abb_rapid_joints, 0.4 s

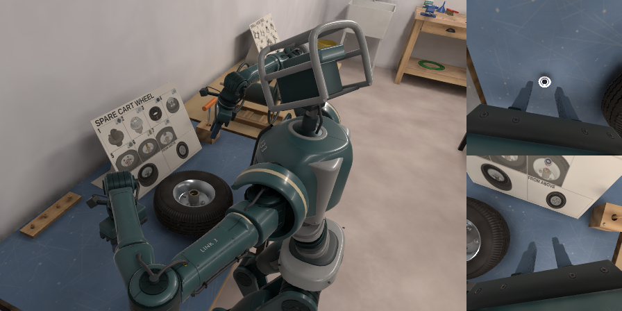R joints 125 55 -110 133 -85 77 49, 377 -183 177, 29 4 -96, 44 -89 10, 32. L joints 83 76 -81 121 -90 96 35, 358 338 90, -6 4 -100, -17 -99 -3, 44. Torso joints 380. Base. Camera -83 836 844, 29 -78 -56, -91 -40 10
T_ROB_R: MoveAbsJ [124.9,55.0,-109.7,132.9,-85.3,77.4,48.9], vmax, fine, tool0;
T_ROB_R: g_MoveTo 32.5;
T_ROB_L: MoveAbsJ [82.6,76.2,-81.3,120.8,-89.9,96.1,34.8], vmax, fine, tool0;
T_ROB_L: g_MoveTo 44.5;
Set_torso [379.9];
Set_base [0.0,0.0,0.0];

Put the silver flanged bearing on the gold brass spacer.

T_ROB_R: MoveAbsJ [128.8,64.7,-112.8,129.4,-86.4,82.9,41.5], vmax, fine, tool0;
T_ROB_L: MoveAbsJ [80.2,76.9,-82.9,120.9,-89.1,95.5,34.2], vmax, fine, tool0;
T_ROB_L: g_MoveTo 55.0;
Set_base [0.0,0.1,0.0];
